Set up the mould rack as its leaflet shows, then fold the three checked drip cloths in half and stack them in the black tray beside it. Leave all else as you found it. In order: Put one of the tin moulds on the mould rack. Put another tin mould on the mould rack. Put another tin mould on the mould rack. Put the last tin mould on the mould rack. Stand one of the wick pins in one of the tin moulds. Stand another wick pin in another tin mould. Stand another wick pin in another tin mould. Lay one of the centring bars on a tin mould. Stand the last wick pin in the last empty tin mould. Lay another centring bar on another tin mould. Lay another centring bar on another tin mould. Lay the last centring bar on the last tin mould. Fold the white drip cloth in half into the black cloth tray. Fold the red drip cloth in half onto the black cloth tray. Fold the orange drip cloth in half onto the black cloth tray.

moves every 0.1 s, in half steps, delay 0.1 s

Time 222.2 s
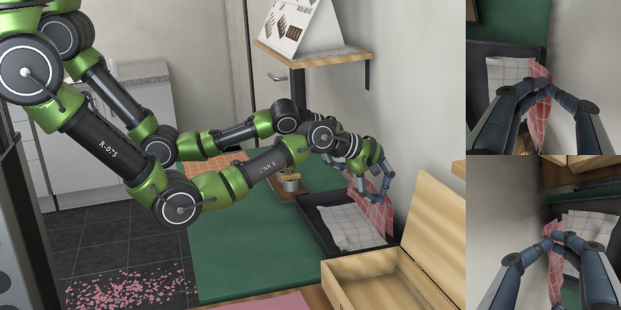C521 R578633512545589508412546485000t500506642i512520646m488520646e458607474 L565636563545589508587454517000t500511643i512498644m488500646e439609560

hold
hold
hold
R500502500 L500502500
R501508502 L503508500
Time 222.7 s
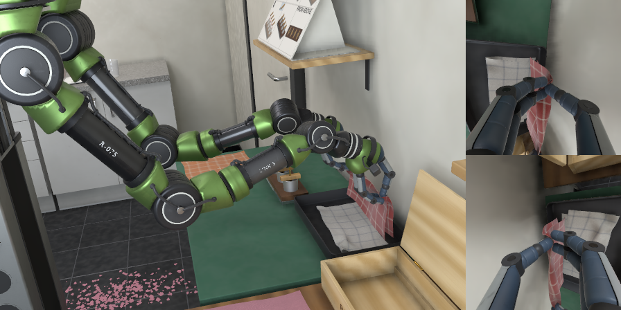C521 R578633512545589508412546485000t500506642i512520646m488520646e458607474 L565636563545589508587454517000t500511643i512498644m488500646e439609560

R503514500500500497500 L506514501500500497500
R503518500 L508518501
R497520500 L507522499
R492520499500500497500 L503522500500500497500
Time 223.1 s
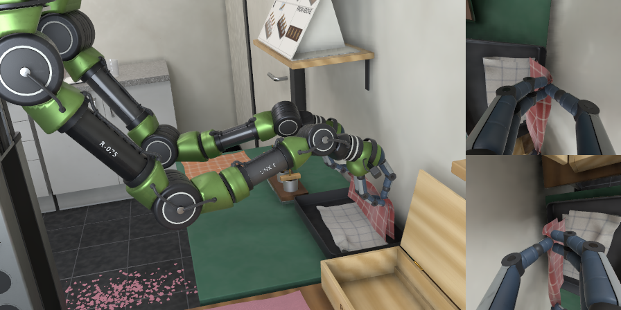C521 R579636512546588508413547485000t500506642i512520646m488520646e458607474 L567638563546589508587454517000t500511643i512498644m488500646e440608560

R485518497502500496500 L495522497
R480516498 L486520496500500497500
R476514496 L479518496500500497500
R476516496 L476516496
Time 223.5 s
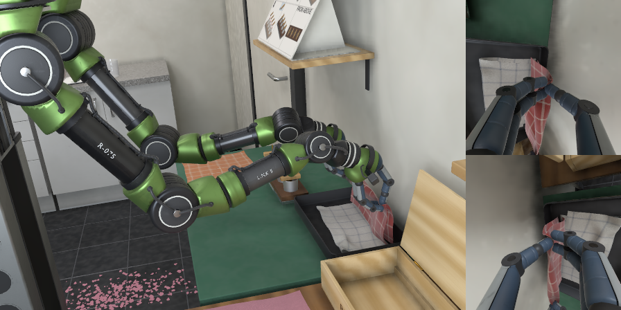C521 R577639512547588508413548486000t500506642i512520646m488520646e455609473 L566642562547588508586453517000t500511643i512498644m488500646e438610560

R476514496 L473518496500500497500
R476516496 L473516496
R475516495 L473516496
R476516496 L473516496
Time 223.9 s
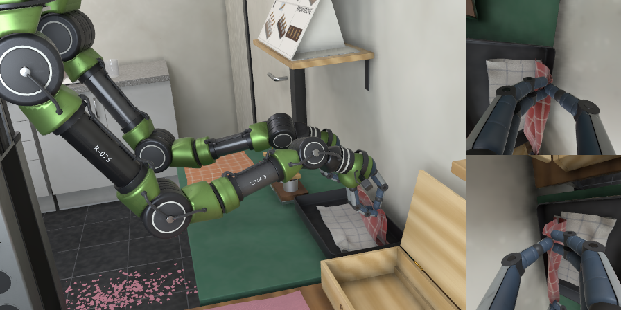C521 R573642512547588508414548486000t500506642i512520646m488520646e451611471 L562645562548587508586451517000t500511643i512498644m488500646e434612560

R476516496 L473516496
R477516498 L475516495
R480514498 L479514496
R485510497 L482512497
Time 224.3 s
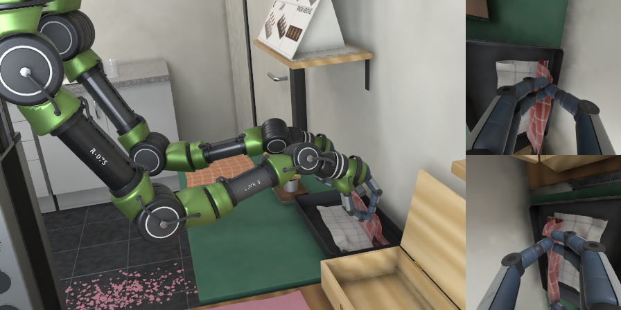C521 R570645511548588508414548486000t500506642i512520646m488520646e448613470 L558648561548587509586451517000t500511643i512498644m488500646e430614560

R490506498
hold
hold
R497498500
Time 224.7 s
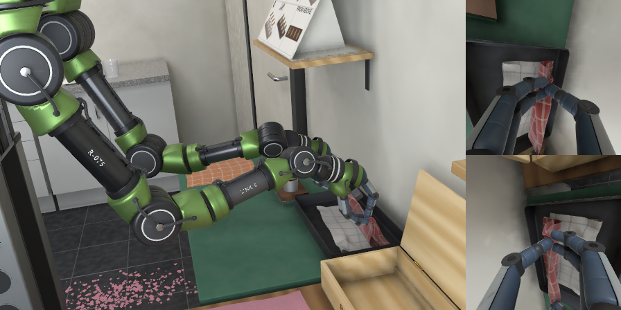C521 R569646511547588508414548486000t500506642i512520646m488520646e447613470 L557649561548587508586451517000t500511643i512498644m488500646e429614560

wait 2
R494502499 L494502499
R490506498 L490506498
R485512497498498501500 L485510497500502503500
R481518495500498503500 L482514497
R479522496498500504500 L479516496499500506500
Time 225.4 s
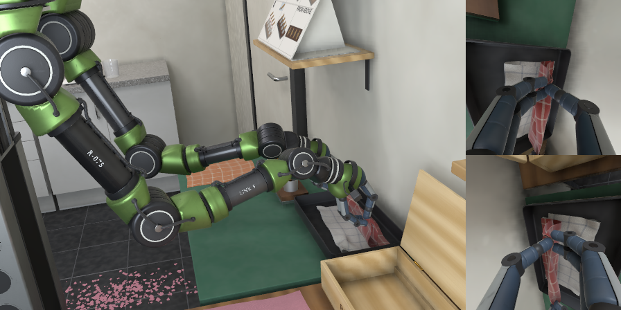C521 R567647510547588508413548485000t500506642i512520646m488520646e446614470 L556650561547588508586452517000t500511643i512498644m488500646e427615560

R478522495499500506500 L477520498499500506500
R477522498499500506500 L478520495498500507500
R476522496499500506500 L479522496498500507500
R479524496498500507500 L479522496498500507500
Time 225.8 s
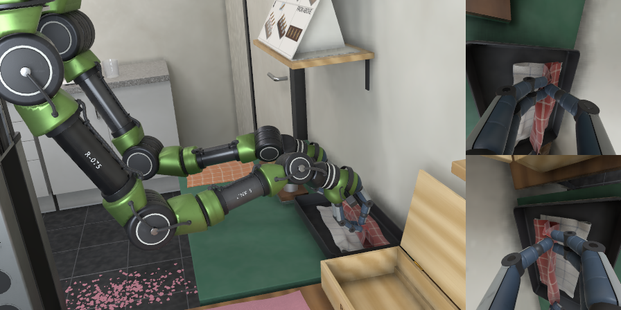C521 R564651510545589508412545485000t500506642i512520646m488520646e444615469 L552654560545589508588455517000t500511643i512498644m488500646e425616560

R479524496498500507500 L479522496499500508500
R479524496498500507500 L479522496499500508500
R479524496498500507500 L479520496499500508500
R479522496499500508500 L479520496499500508500
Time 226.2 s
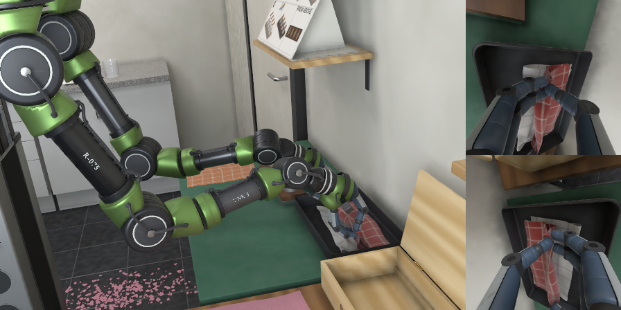C521 R561655509541591507410542484000t500506642i512520646m488520646e442616468 L549657560541591507589459517000t500511643i512498644m488500646e424616560

R481522495499500508500 L479520496499500508500
R483520495499500508500 L482516497498500507500
R486516496498500507500 L486514499499500506500
hold
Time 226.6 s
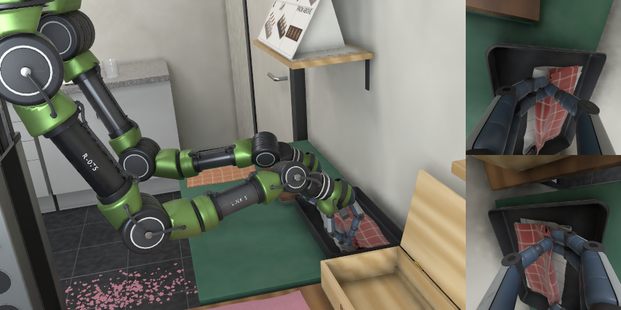C521 R558659509537593507409537484000t500506642i512520646m488520646e442616468 L546661559537593506591463517000t500511643i512498644m488500646e423617560

R494504499
hold
hold
L497498500
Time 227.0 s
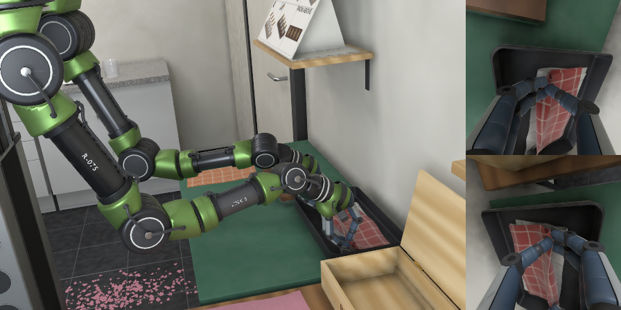C521 R557660509536593506408536484000t500506642i512520646m488520646e442616468 L546662559536593506592464517000t500511643i512498644m488500646e423617560

hold
Rt500504497m500492498 Lt500492497i500502499m500507496
Rt500491501i500497499m500497499 L499496498t500501500i500493501m500495499
R497496500t500477503i500502500m500502500 L499494498t500510502i500483502m500485500
Rt500473504i500504501m500504501 L500492500t500513503i500480503m500479501
R497494500t500477503 L500490500t500513502i500484502m500479501
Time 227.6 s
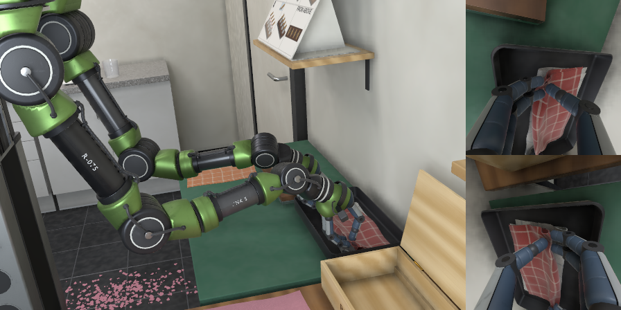C521 R557660509536593506408536484015t500488644i512520646m488520645e441616468 L546661559536593506592464517013t500518644i512485646m488490645e423617560

L498490501t500507501m500487501
R497494500 L498488501
R497494500 L497488500498500501500i500499500
R494490499501500502500 L497486500
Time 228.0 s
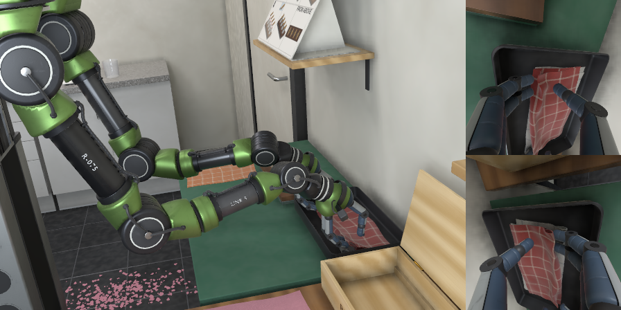C521 R557659509536593506408536484030t500476646i512523646m488523646e441616468 L546660559535593506592464517030t500524645i512477647m488477646e423617560

R492486499501500504500 L496482501498500504500
R489482499499500506500 L493480501
R486478499499500506500 L493476501499500506500
R486474499499500506500 L490474500498500507500
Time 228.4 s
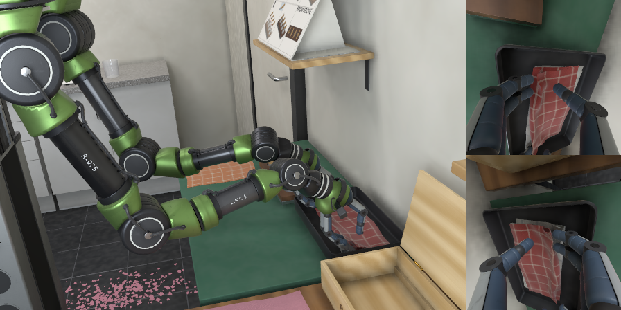C521 R556657509533594506407534484030t500475646i512523646m488523646e441616468 L545657559533594506592466518030t500524645i512477647m488477646e424617560

R483470498499500508500 L492468499499500508500
R485466497499500508500 L490466500498500510500
R483464498498500510500 L492466499498500510500
R486468499499500508500 L490468500499500508500
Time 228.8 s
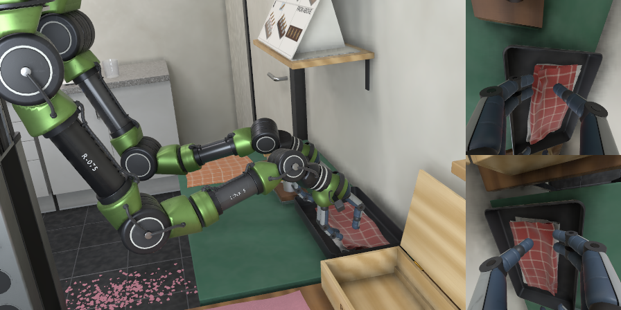C521 R553652508529596505406530484030t500475646i512523647m488523646e442616468 L544652559529596504594471518030t500524645i512477647m488477646e425616560

R489472499499500508500 L493474501499500508500
R492478499499500506500 L494480499
hold
L497494500
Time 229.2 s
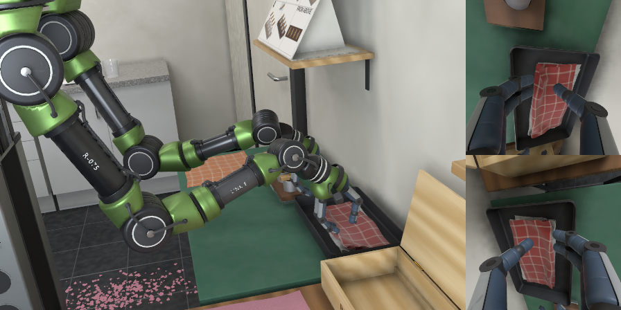C521 R552649508526597505405526484030t500475646i512523647m488523646e443616469 L543649559525597504595474518030t500524645i512477647m488477646e427615560

hold
hold
hold
R486498499500500503500t500494500i500507500m500506500 L486500499500500503500t500506500i500494500m500494500
R471500496498500504500 L471500496
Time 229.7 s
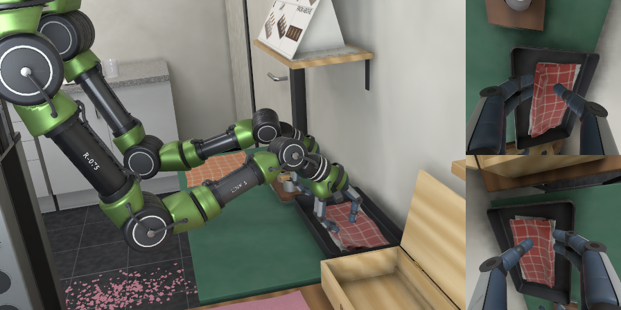C521 R552648508525597505405526484032t500475646i512524647m488524646e443616469 L543649559525597504595475518032t500525645i512476647m488476646e427615560

R451500494498500507500 L450500492499500506500
R436502491498500510500m500503500 L436500491499500508500
R423500488499500511500 L423500488499500511500
R417502487497500513500 L416502486499500514500
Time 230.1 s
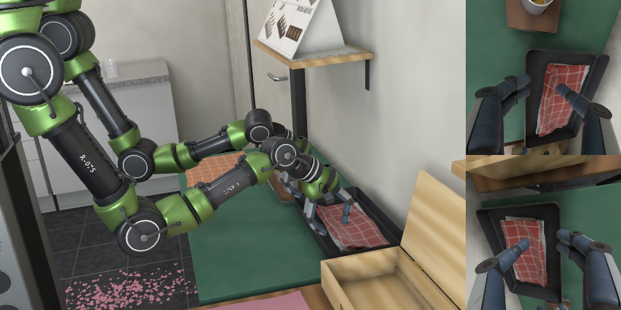C521 R543649507521598504404521483042t500470646i512529647m488529647e437618467 L534649558521598504596478518042t500530645i512471647m488471646e421618560

R412502487497500513500 L413502486497500515500
R412504487497500515500 L411504485497500515500
R411504485497500515500 L412504484499500514500
R412506487497500515500 L412508484497500513500
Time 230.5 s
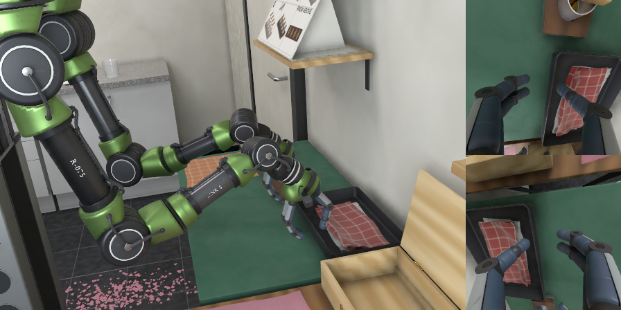C521 R529649504514599502402514483043t500469646i512529647m488529647e429620464 L520649555514599502597486518042t500530645i512471647m488471646e412620560

R412510487497500513500 L413510486497500513500
R415514487497500513500 L415514487497502513500
R417516487499500511500 L417516487499502511500
R417518487499500511500 L417518487499502511500
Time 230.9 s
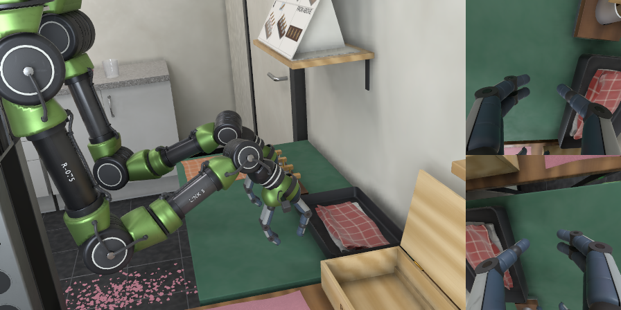C521 R515651502507600501402507483043t500469646i512529647m488529647e421622460 L506652553507600501598493518042t500530645i512471647m488471646e403622561

R420518488498500510500 L420518488499500511500
R423520488498500510500 L423520488498500510500
R434520489 L434520489499500508500
R444522492499500506500 L444522492
